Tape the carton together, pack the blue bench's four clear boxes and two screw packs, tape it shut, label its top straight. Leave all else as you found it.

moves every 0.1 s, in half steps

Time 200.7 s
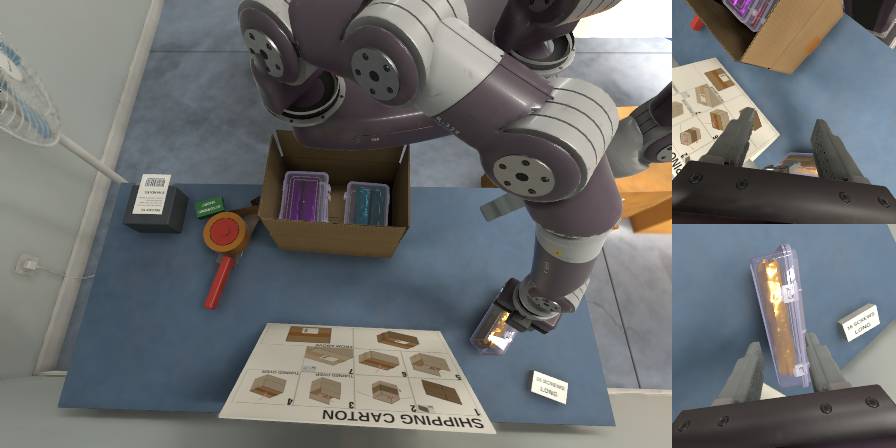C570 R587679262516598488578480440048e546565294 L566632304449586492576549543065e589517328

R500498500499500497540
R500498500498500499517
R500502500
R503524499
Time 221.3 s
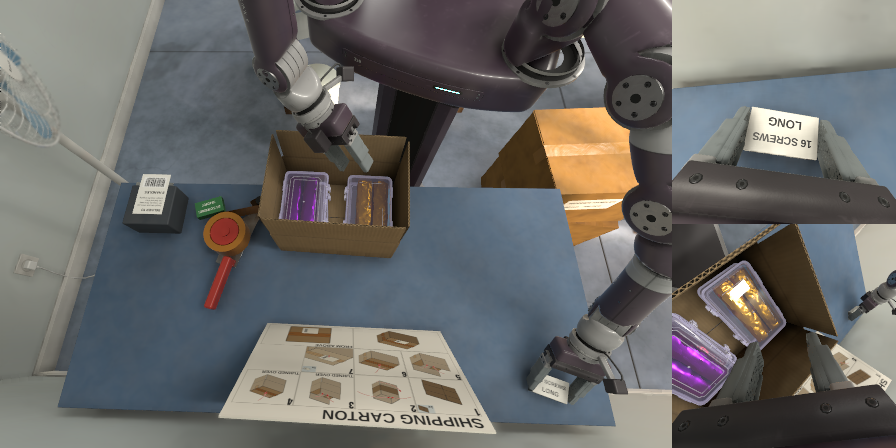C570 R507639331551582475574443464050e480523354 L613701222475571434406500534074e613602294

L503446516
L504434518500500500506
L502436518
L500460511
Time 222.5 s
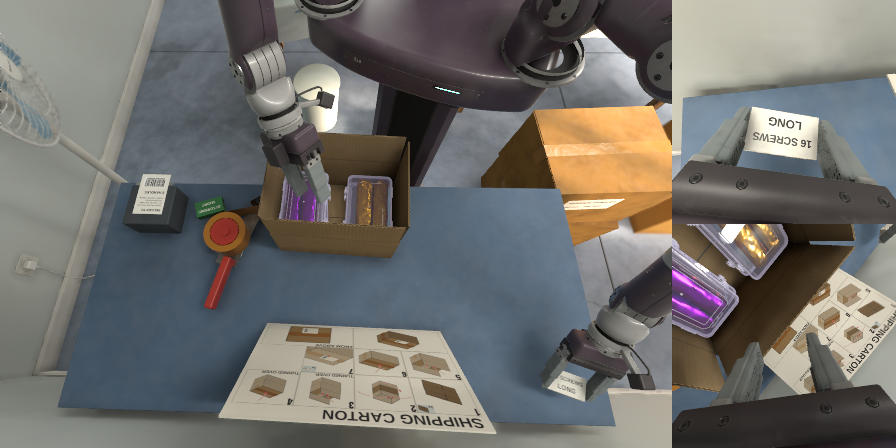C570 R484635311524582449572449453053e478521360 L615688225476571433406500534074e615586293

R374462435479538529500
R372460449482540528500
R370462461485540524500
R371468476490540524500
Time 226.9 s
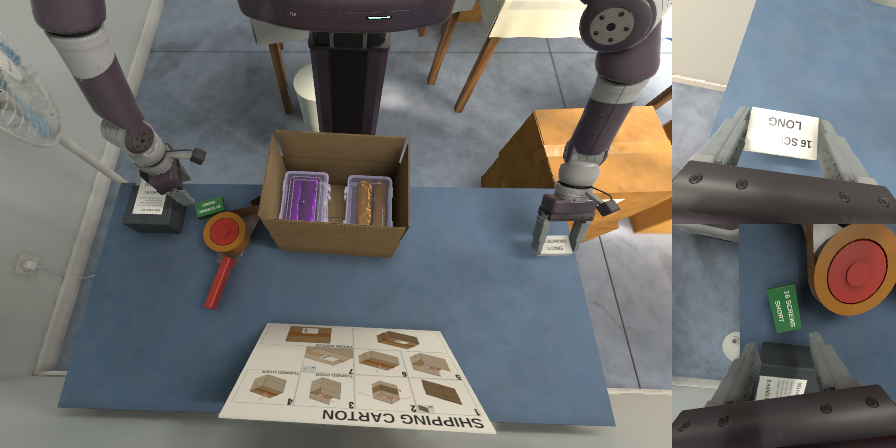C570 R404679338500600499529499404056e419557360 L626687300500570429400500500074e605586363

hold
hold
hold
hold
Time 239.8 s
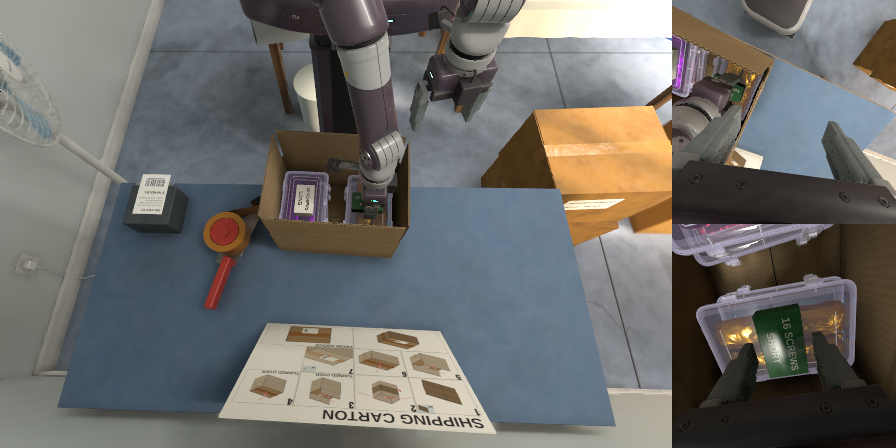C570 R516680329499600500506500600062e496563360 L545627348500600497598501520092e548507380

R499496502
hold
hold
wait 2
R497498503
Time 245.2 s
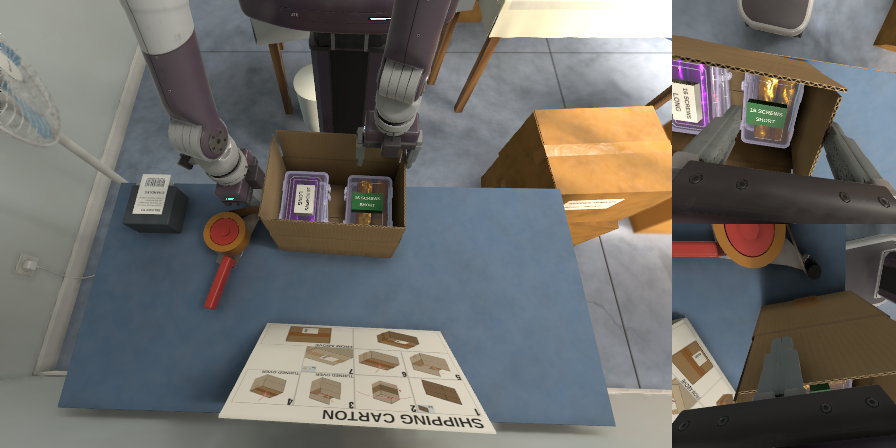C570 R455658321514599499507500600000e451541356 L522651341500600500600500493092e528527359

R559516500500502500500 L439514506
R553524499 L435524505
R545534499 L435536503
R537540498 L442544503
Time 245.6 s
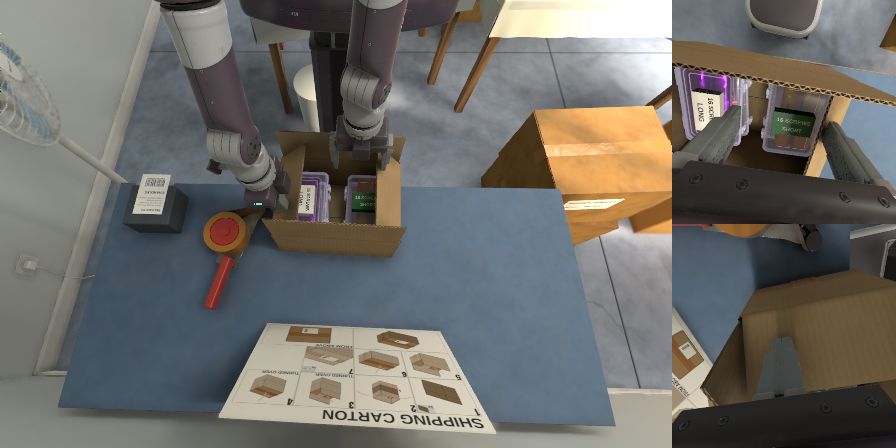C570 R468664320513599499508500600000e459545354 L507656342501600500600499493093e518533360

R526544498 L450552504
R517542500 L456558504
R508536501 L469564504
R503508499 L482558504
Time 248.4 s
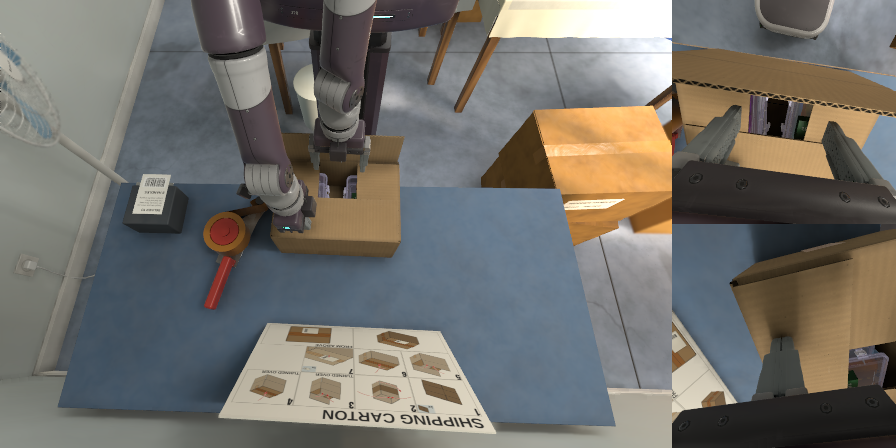C570 R478672312513599500508499600000e466557349 L498656343500600499600500493092e513533362

L526410535
L535434559
L537466583
L532502583
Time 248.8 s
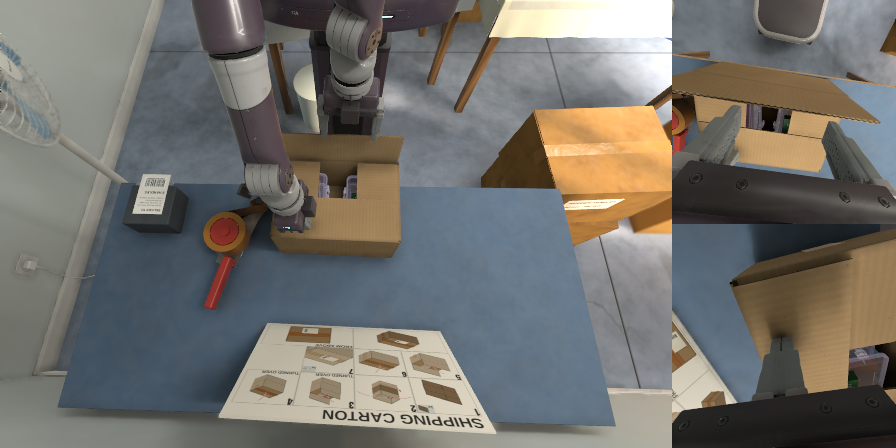C570 R478672312513599500508499600000e466557349 L503642352500600499600500493092e519519373

L522546552
L510564508
L502544465
L499522436
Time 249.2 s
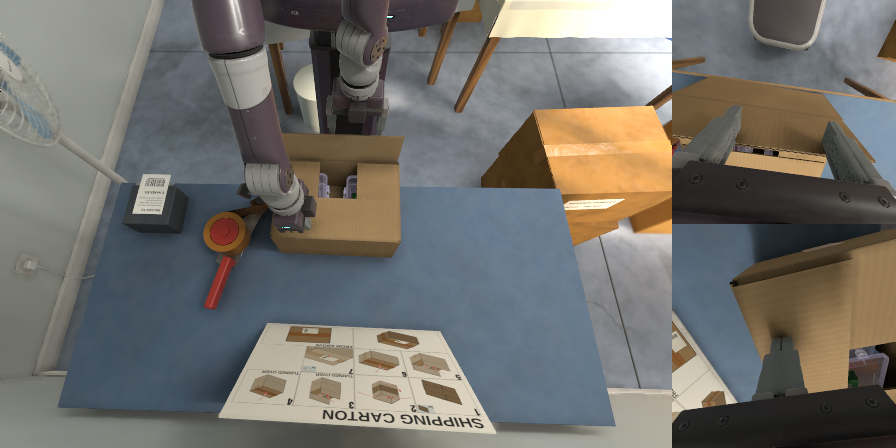C570 R478672312513599500508499600000e466557349 L507652358500600500600500493092e516526369

L498522427
L495532428
L495544435
L496558444
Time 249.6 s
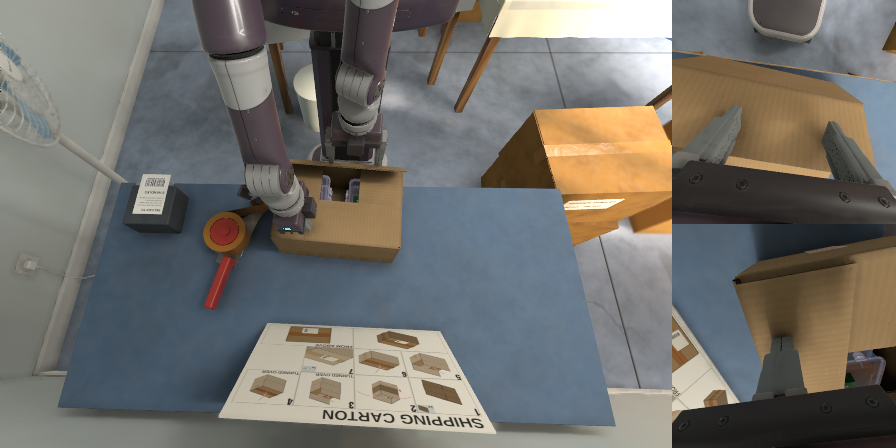C570 R479672311513599499508500600000e466557349 L506658345500600501600500492092e517534360

L498568457
L498562474
L501536490
R499502504 L502502501
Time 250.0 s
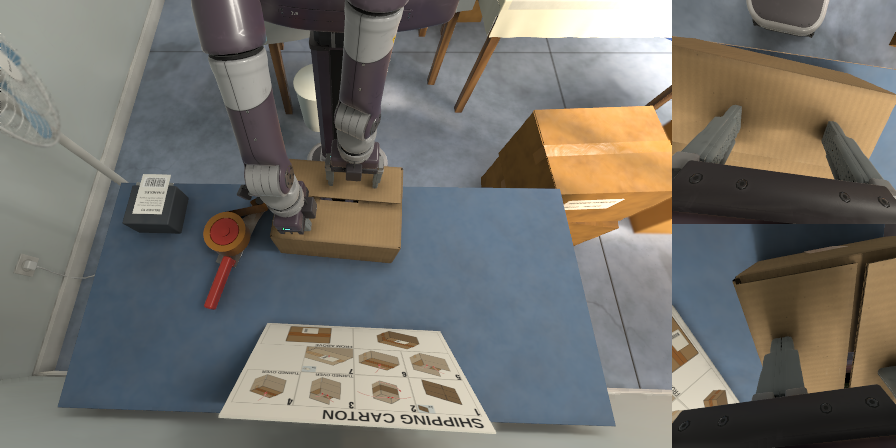C570 R479672311513599499508500600000e466557350 L506669339500600500600500492092e515545354

R499480504 L501470509
R495458502 L502450518
R490448505 L503442529
R482444509 L505442534
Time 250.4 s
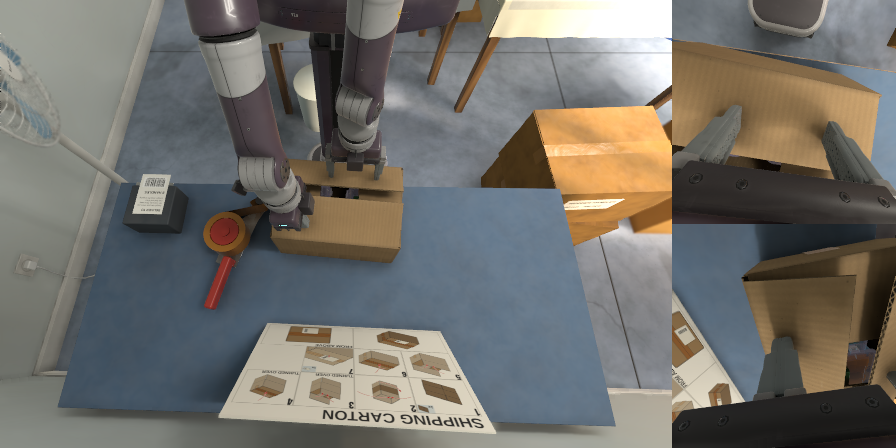C570 R478665311513599499508500600000e465550351 L506661341500600500600500493092e517537358

R471436509 L510442531
R461430508 L519442524
R456426510 L526440517
R463436510 L523448512
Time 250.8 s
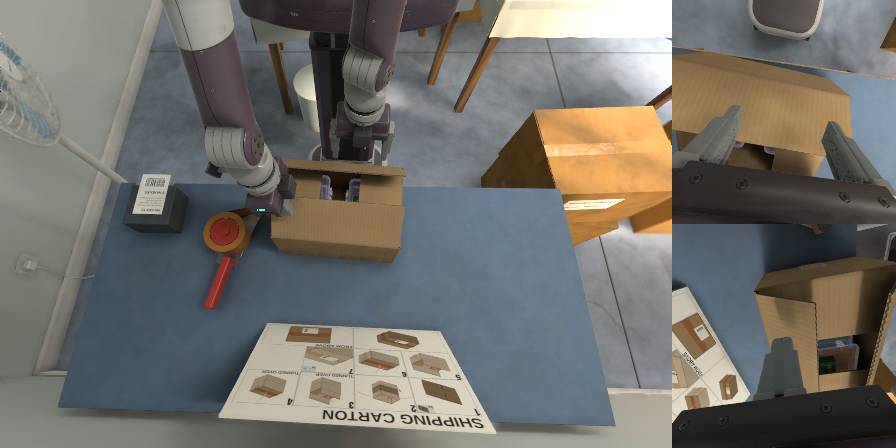C570 R470651313514599499508500600000e460538356 L510649346500600500600500493092e521525365

R478464507 L514472507
L505492504
hold
hold
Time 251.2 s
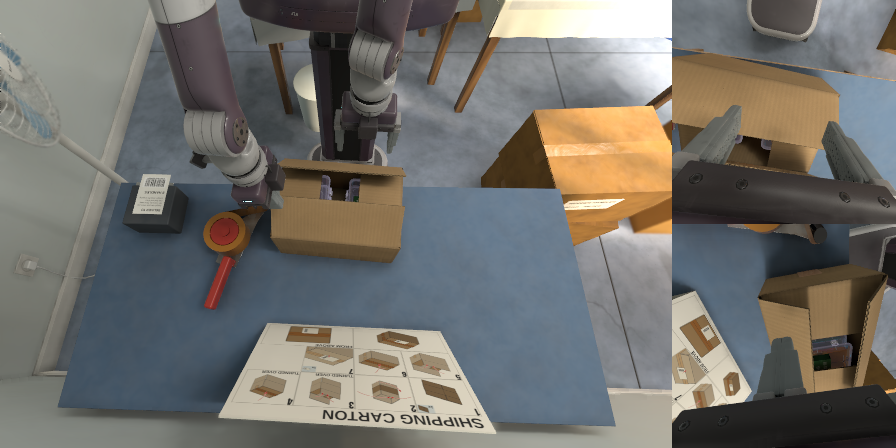C570 R467647314514599499508500600000e458535358 L511645347500600500600500493092e523522366

hold
hold
R501496503 L501498504
hold
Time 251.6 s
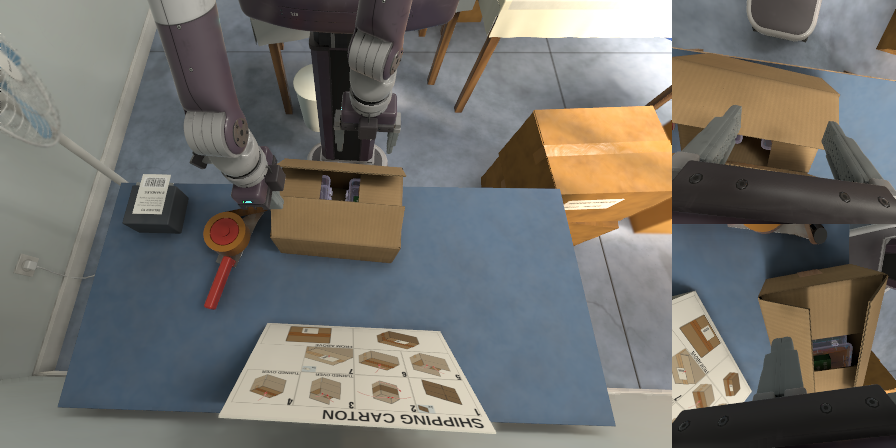C570 R467647314514599499508500600000e458535358 L511645347500600500600500493092e523522367

hold
hold
B502500502
B511500509
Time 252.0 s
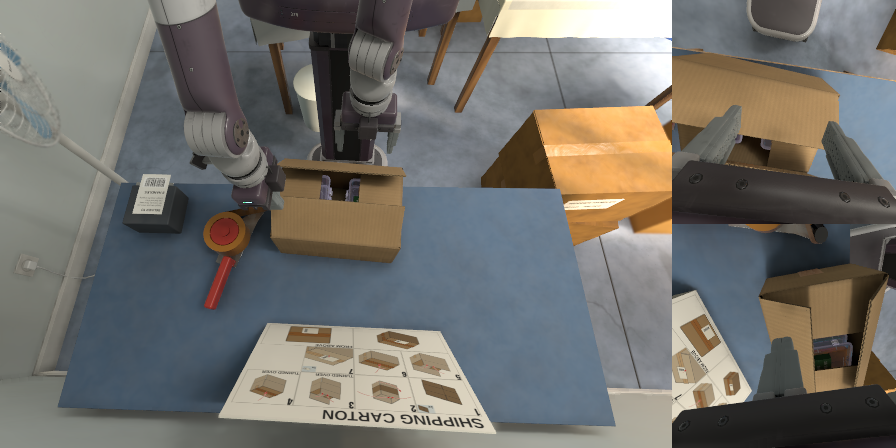C570 R468646313514599499507500600000e458535358 L511645346500600500600500493092e523522366

B521501517
B524501519
B517501513
hold
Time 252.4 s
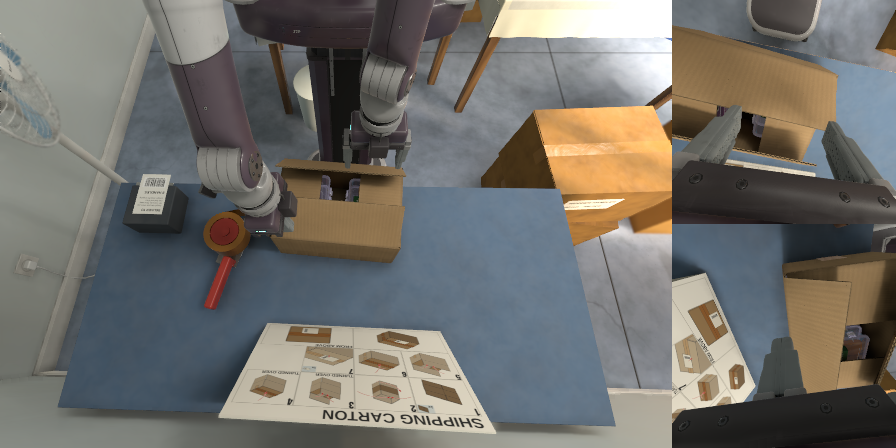C570 R473647301514599501503499600000e461535347 L515646336500600501600500498092e526522359

hold
L499492521
hold
hold
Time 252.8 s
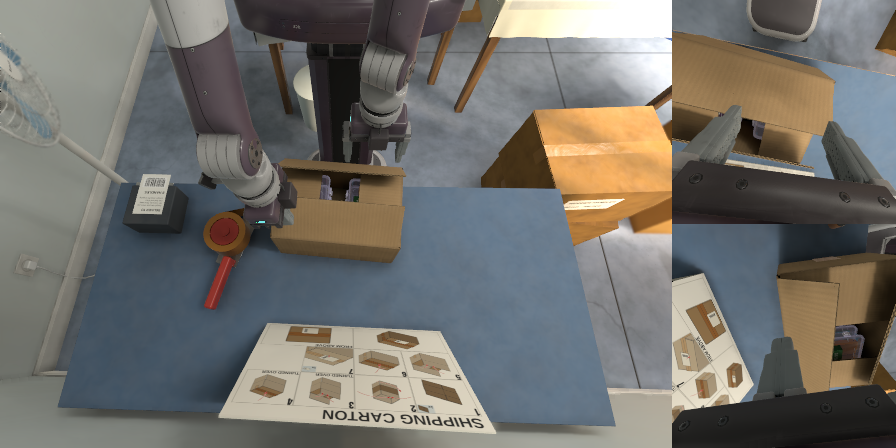C570 R473646305514599499503500600000e461534348 L515645340500600499600500498092e526522359

hold
hold
hold
R501496509
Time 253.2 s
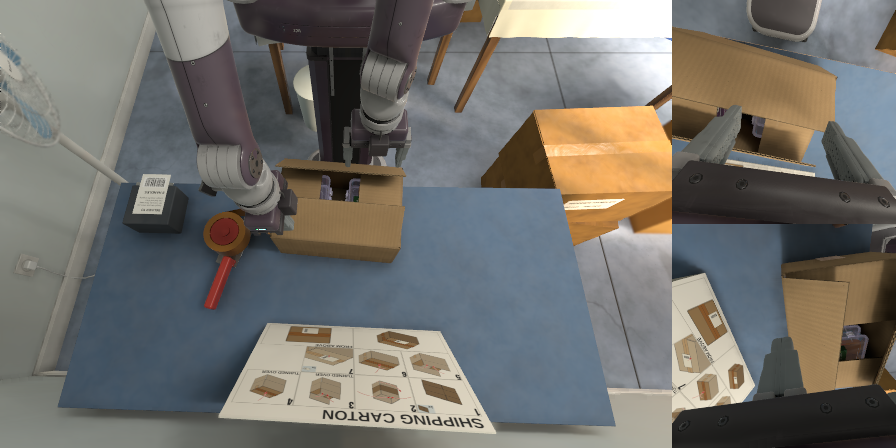C570 R473647303514599500503500600000e461535347 L515646338500600500600500498092e526522359

R500496506500500500509
R482512498504520501500
R455538491509552505508 L501500498
R436554490513574506500
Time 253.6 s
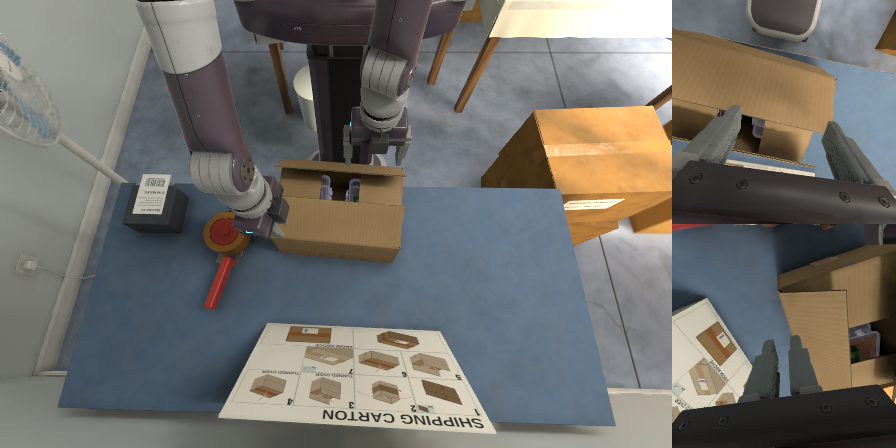C570 R467652302511599501527495596016e459538345 L515645339500600500600500498092e526522359

R429556490511580506509
R429554492510580508500
R428554494507580509508
R428554494506580508500
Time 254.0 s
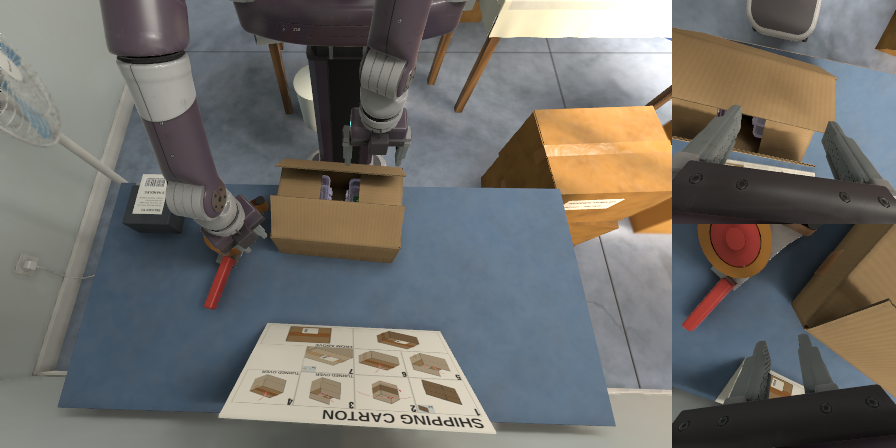C570 R451664300508600503577492564033e451548340 L515645339500600500600500498092e526522359

R429554492504580508508
R427556490503582510500
R426556489501582509509
R422554492499580510500
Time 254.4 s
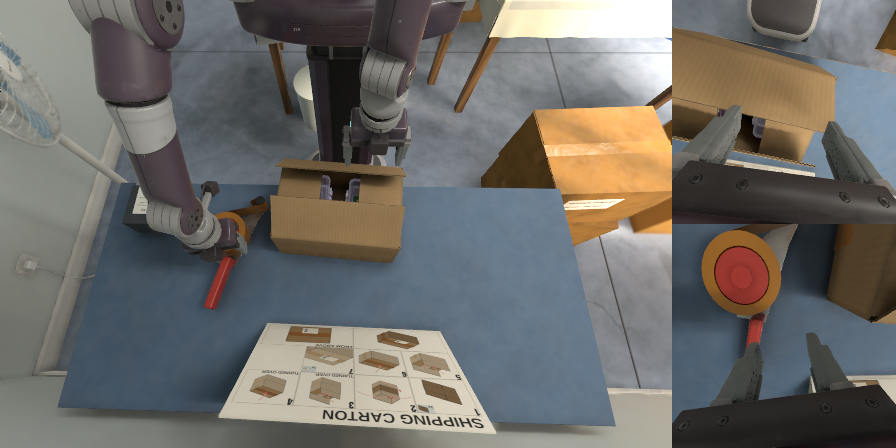C570 R435676298504600503600496509050e443560337 L515645338500600500600500498092e526522359

R422552492497580509500
R443538495495560507500
R473516497496528505500
hold
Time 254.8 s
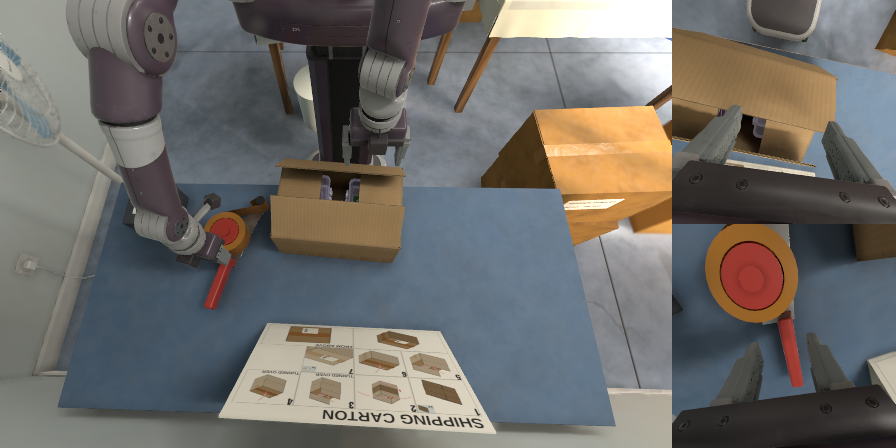C570 R425683297500600500597500474050e437569337 L515645339500600500600500498092e526522359

hold
hold
hold
hold
hold
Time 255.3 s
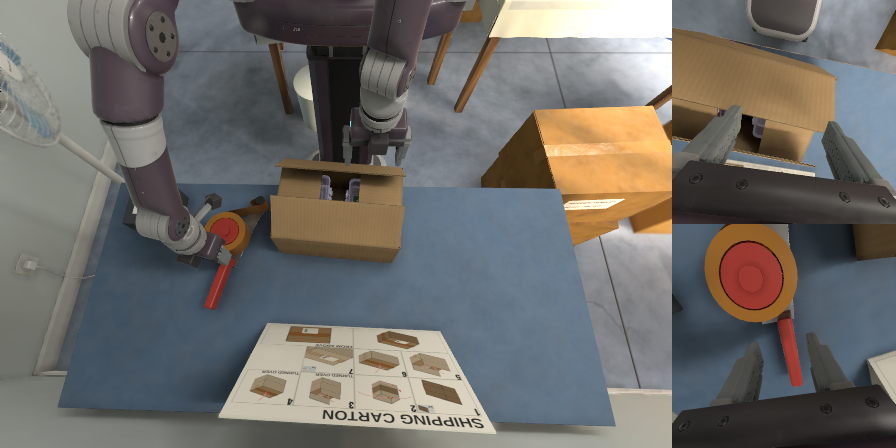C570 R426683297499600500597501474050e437569337 L515645339500600500600500498092e526522359

hold
R503542497500496500500
R502582494501494498500
R503584499
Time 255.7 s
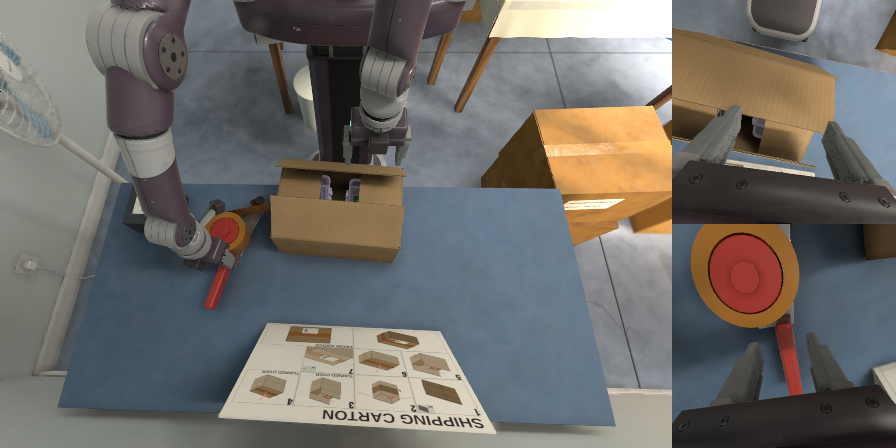C570 R426692296500600501597500477050e437578336 L515645339500600500600500498092e526522359

R502564501
R502554501
R501546503
R503526503
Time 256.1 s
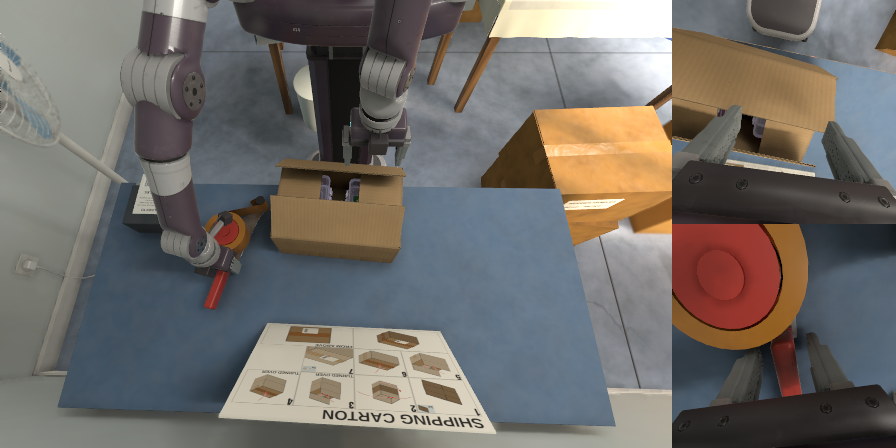C570 R426703296500600501597500477050e437592337 L515645338500600500600500498092e526522359

R501508503
hold
R501498503498500499460
R501498503500500500460
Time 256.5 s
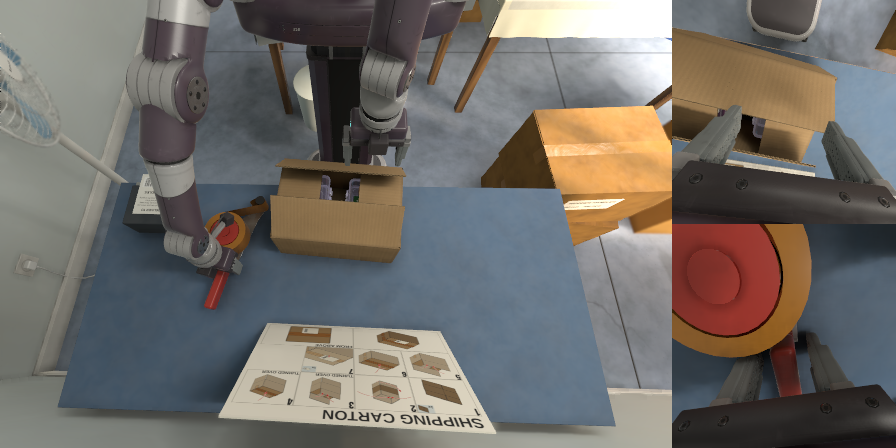C570 R426706296501600500597499477049e437593337 L515645338500600500600500498092e526522359

R501498503499500502460
R502498501499500502474
hold
hold
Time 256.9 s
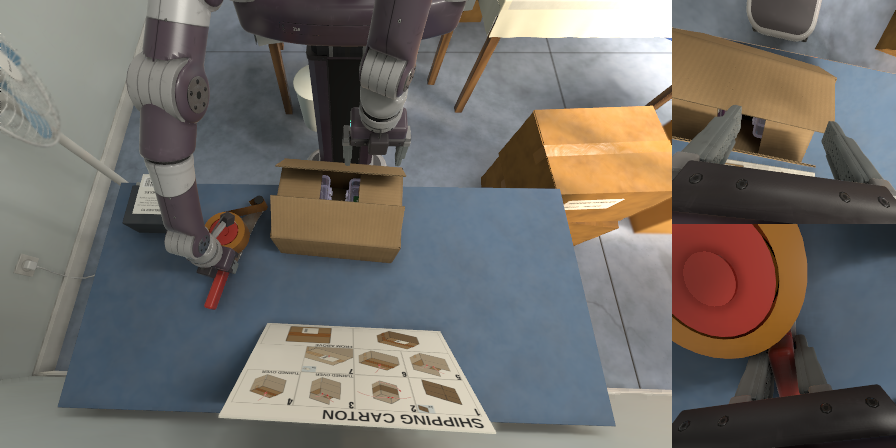C570 R426706296500600500597500477026e437593337 L515645339500600500600500498092e526522359

R501472503484500503500
R502446507470500507500
R504436512467500510500
R505440517471500509500e508432520 Le503500499
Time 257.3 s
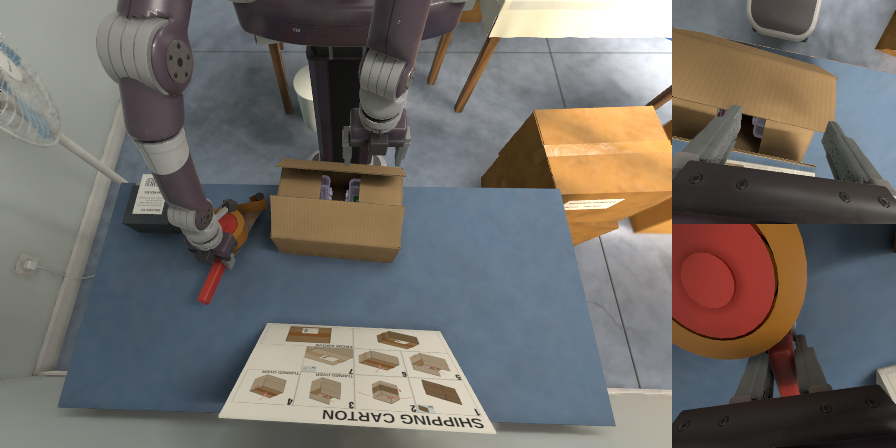C570 R426696297495598479597500477027e437579338 L515645338500600500600500498092e526522359

R504442518472500507500e509448535 Le503502499
R505440521470500508500
R506440525468500508500
R507440530465500509500
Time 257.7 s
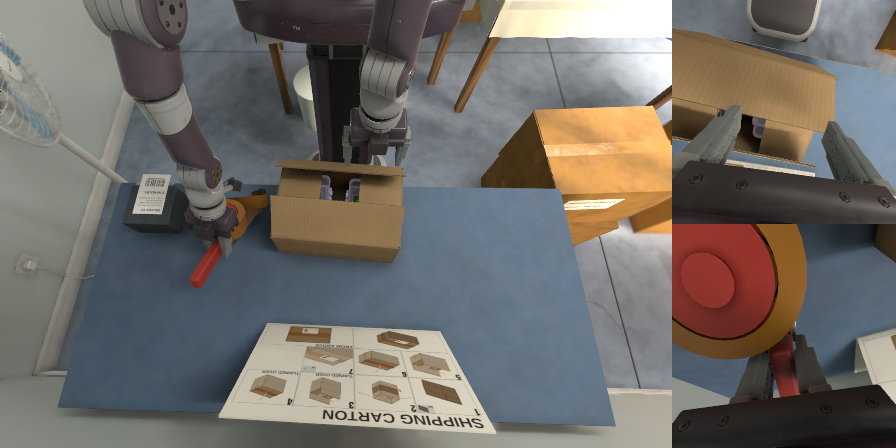C570 R427684302489589456597500477026e439567346 L515645338500600500600500498092e526522359

R507442530465500509500
R507440528465500509500
R507438522464500511500
R506436519464500511500
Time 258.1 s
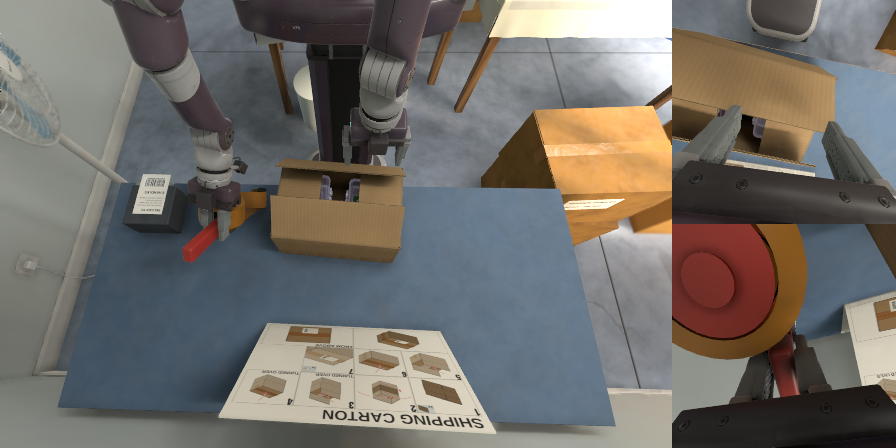C570 R429671307483572433597501477026e441561352 L515645339500600500600500498092e526522359

R505436517464500511500
R504436514465500509500
R504438512463500508500
R504442512463500510500
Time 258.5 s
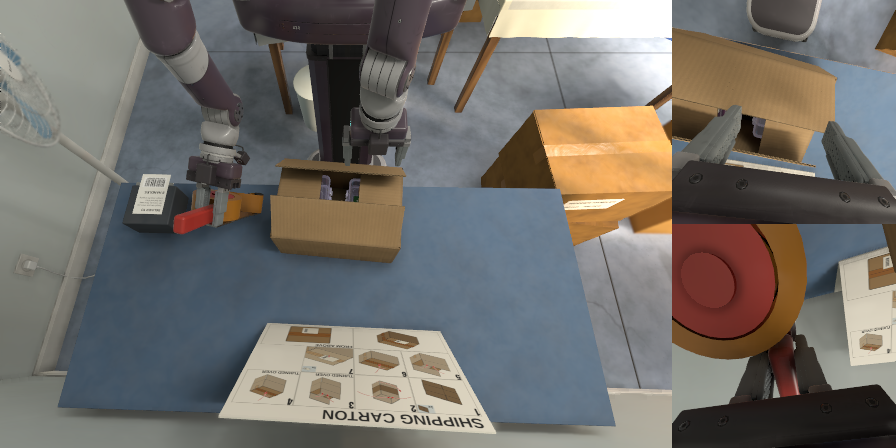C570 R429658310479550416597501476026e441559357 L515645339500600500600500498092e526522359

R503454510470502508500
R502474505483502505500
hold
hold
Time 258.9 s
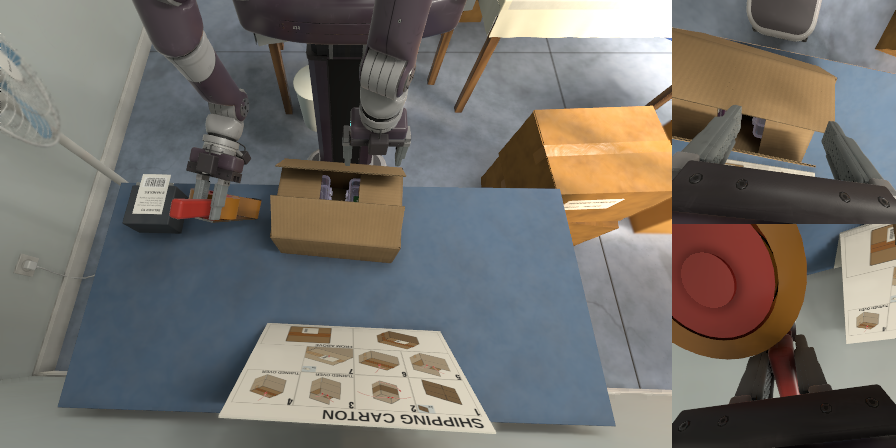C570 R430654310477540411597502475026e442562358 L515645338500600500600500498092e526522359

hold
hold
R503444510
R505390517
R505366515493498502500
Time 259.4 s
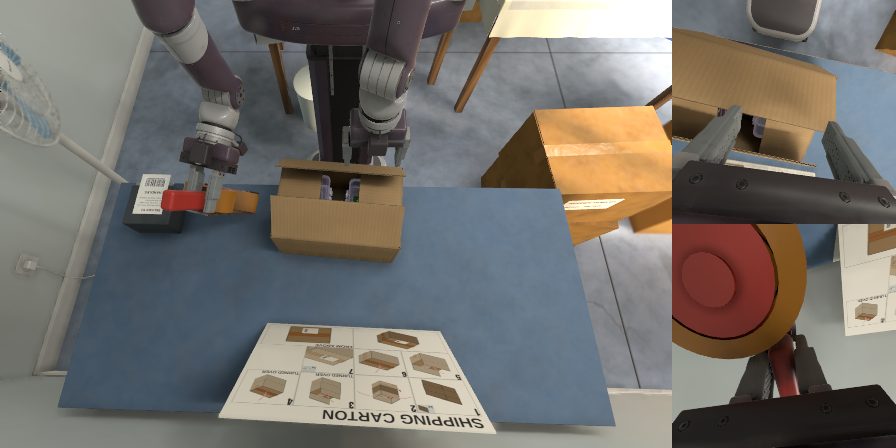C570 R430643312477542412597502475026e443550361 L515645338500600500600500498092e526522359

R505368510486498504500
R502368501483500507500
R500372494479500505500
R495380483475500506500
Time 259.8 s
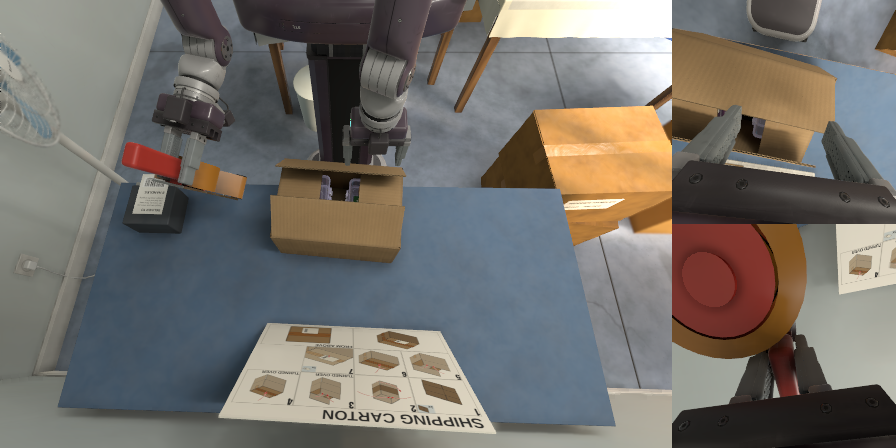C570 R430619313476533409597502475026e446529373 L515645339500600500600500498092e526523359

R488388475472502507500
R483402464471502509500
R482420454473500505500
R503454442477488492500
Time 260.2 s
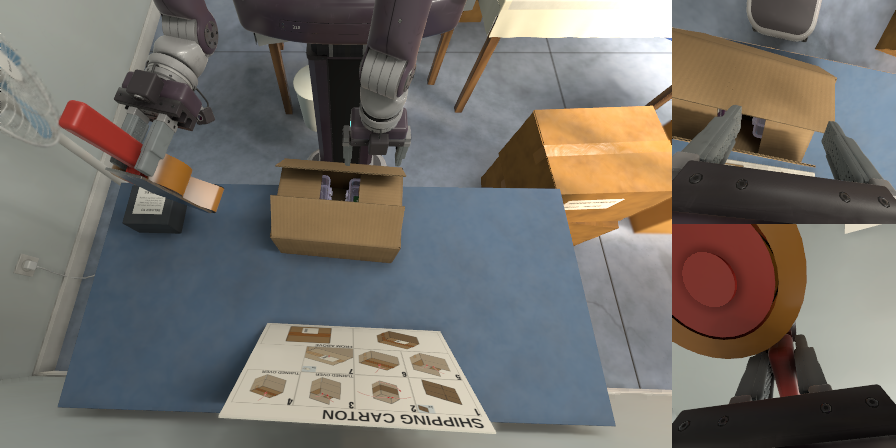C570 R427598306474513404597502474026e447523377 L515645339500600500600500498092e526523359

R526486431486476480500
R535510423491470476500
R533522418496468475500
R526534414499466478500
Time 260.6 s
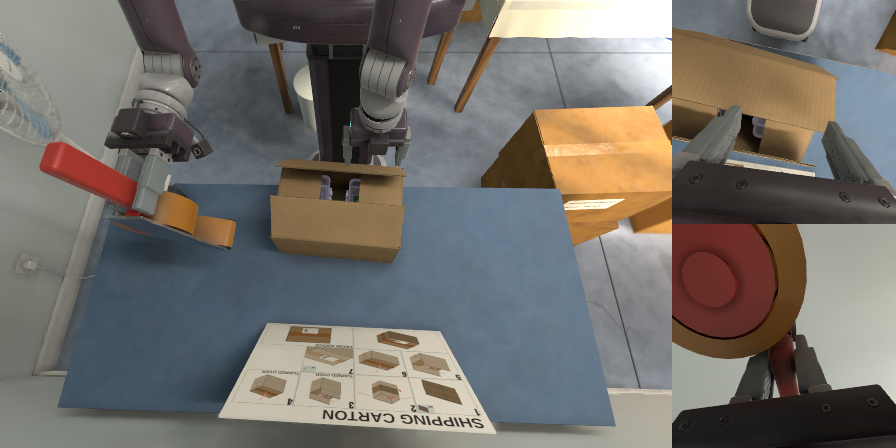C570 R431596289492505400598485491026e443530368 L515645338500600500600500498092e526523359

R519544409500464483500
R506552405500464489500
R495556405499466496500
R485558410499470502500e449588427 Le503500499
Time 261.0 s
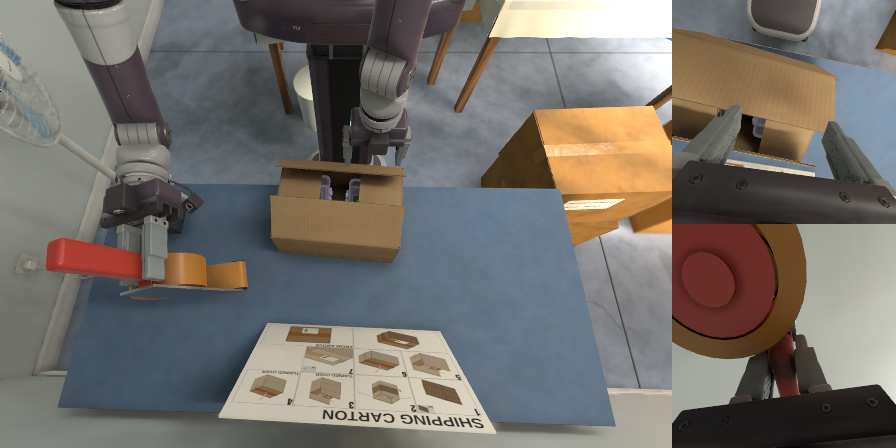C570 R434608265522502402594473521026e434547354 L515645338500600500600500498092e526522359

R476558417498474506500
R471554431496480511500
R468544445495486515500
R481522470496492511500
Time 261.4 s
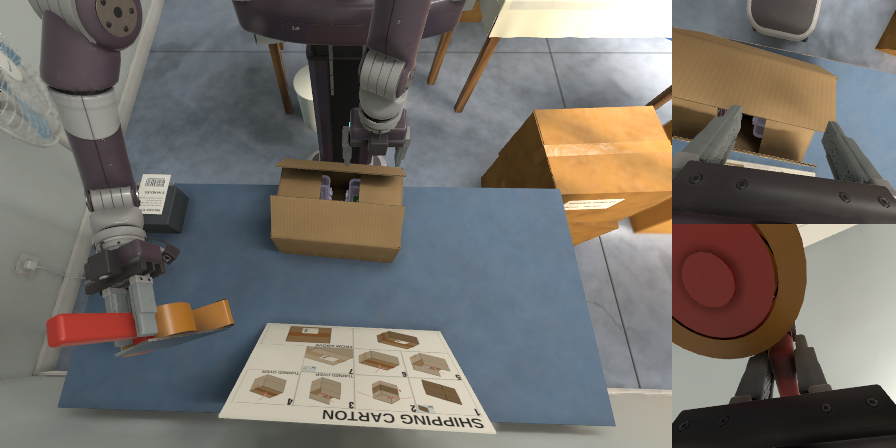C570 R428620249538500408591480537026e425567344 L515645338500600500600500498092e526522359

hold
R501496503
hold
hold
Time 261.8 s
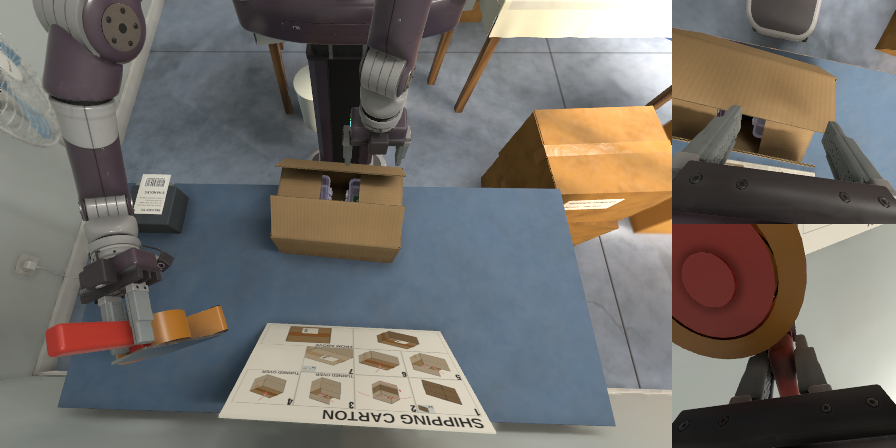C570 R427621248539501408591482538026e424569344 L515645339500600500600500498092e526522359

hold
B497505495
B492513487
B486523477
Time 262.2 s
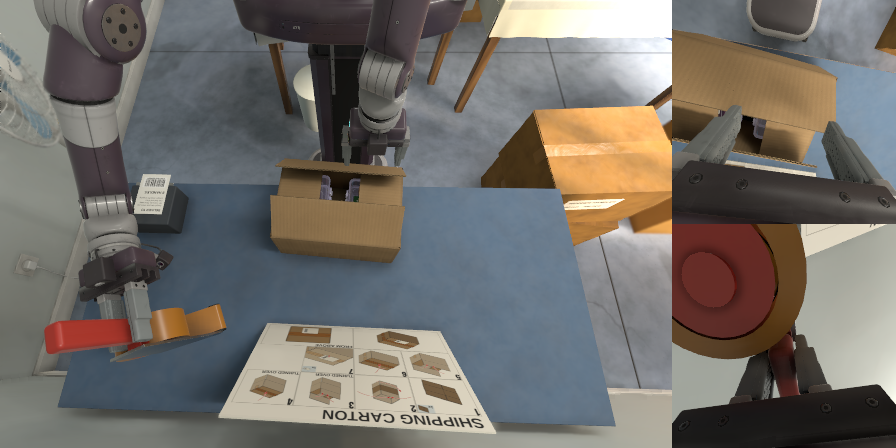C570 R425622250537501407591482537026e425569347 L515646339501600500600499496092e528522360

B481533468
B476541460
B473547453
B470552448
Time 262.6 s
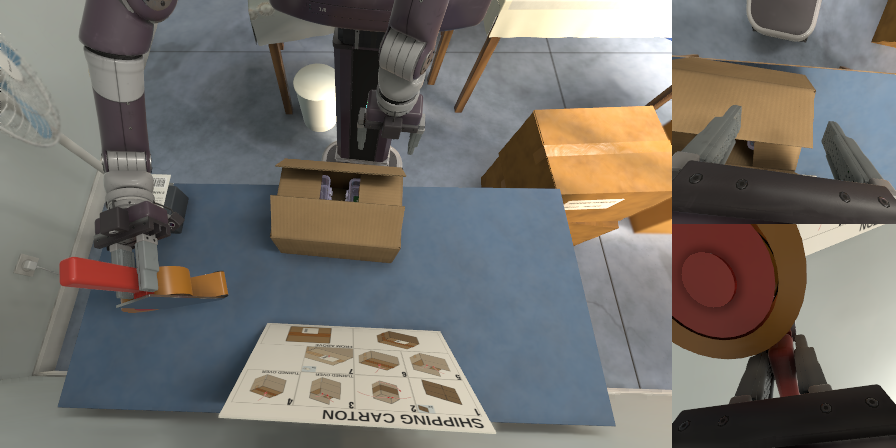C570 R424621270527501404595482526026e434569365 L524645348500600500599500485092e537522367

B468557445
B468558443
B468558442
B468557444
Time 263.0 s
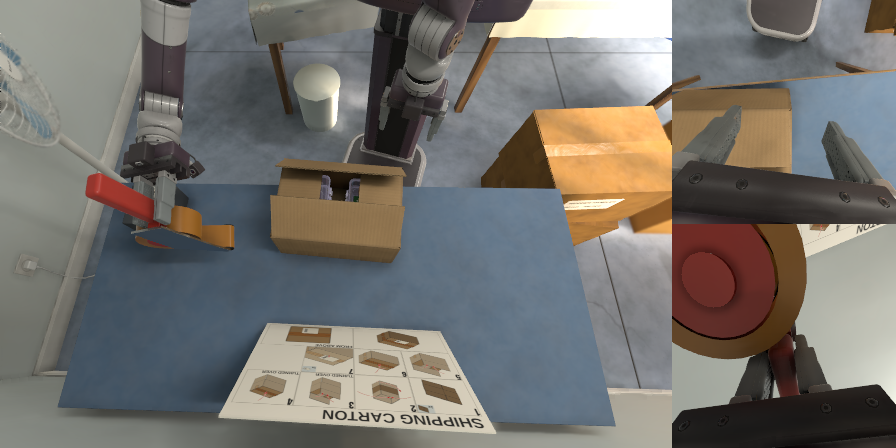C570 R424621298510501400598482510026e450569390 L536645358500600500595500468092e552522374

B470554448
B473548452
B476541459
B480533467
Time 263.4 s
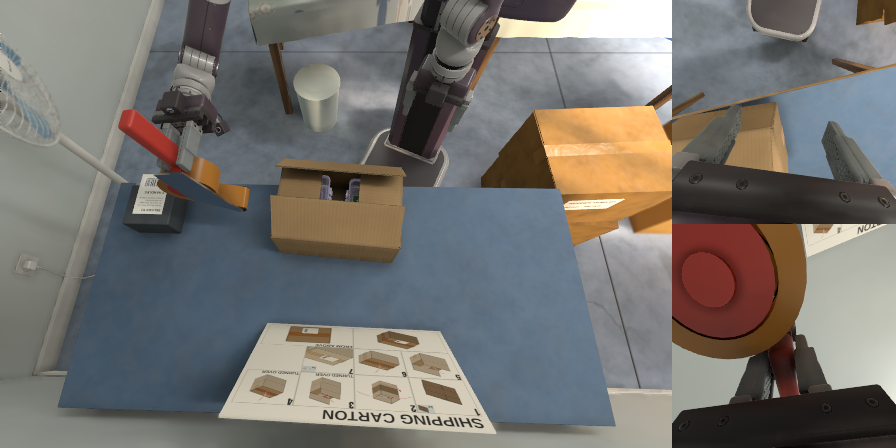C570 R429621321496501400598482495026e468570409 L548645365500600500589500455092e566523379

B485525475
B491515484
hold
hold
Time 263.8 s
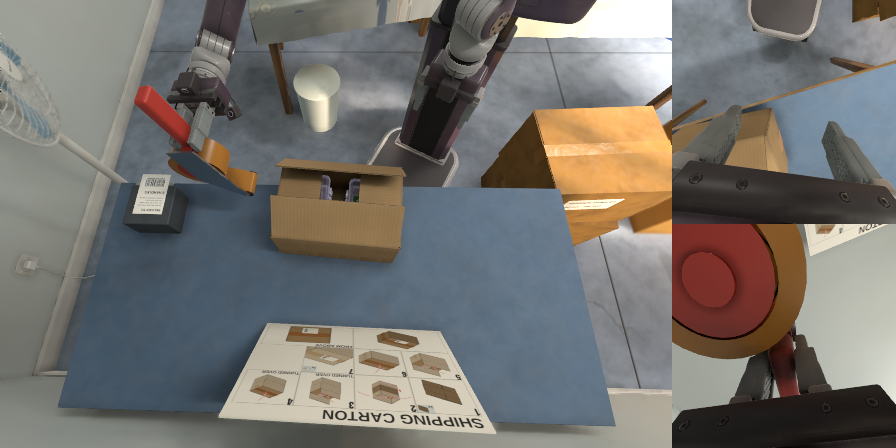C570 R432621329490501400598482490026e474570415 L553645367500600500587500450092e571523380

R495500502 L499496502501504498500 B500500500
R495498502 L527478503510528491500
R497494503 L552460501516554484500
R501492503 L547456497518560491500
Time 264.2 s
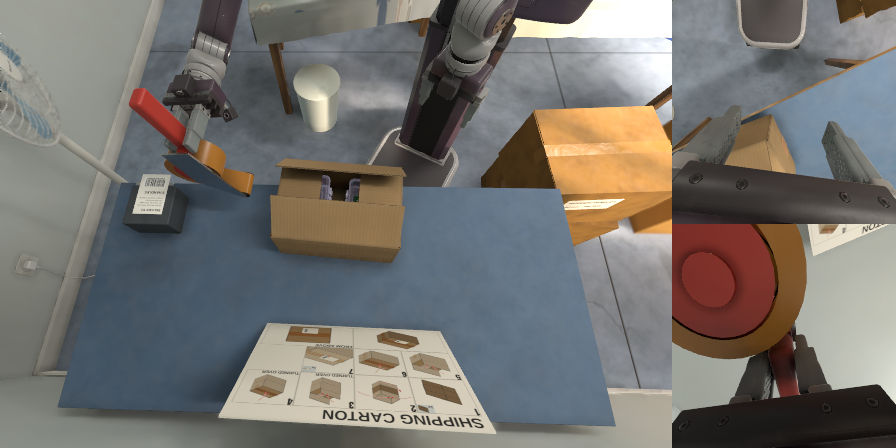C570 R429622329490501400598482490026e474570415 L555643367505600504579499439092e574520379

L520466492517554500500
L480484478513546511500
L449502465507540522500
L435514456503536529500
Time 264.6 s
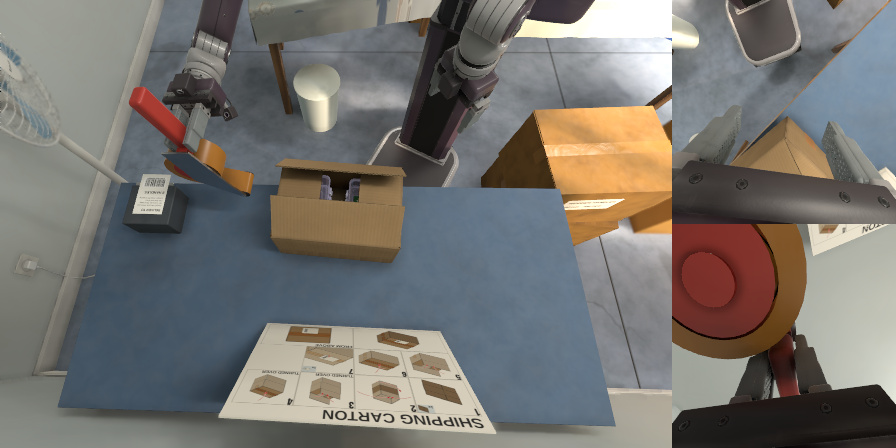C570 R429622330490501400598482490026e474571415 L553637363502599513547511412092e577519376

L431518448500536530500
R506494502499498502500 L428522439496536530500
L423528429491536533500
L420530419484534533500
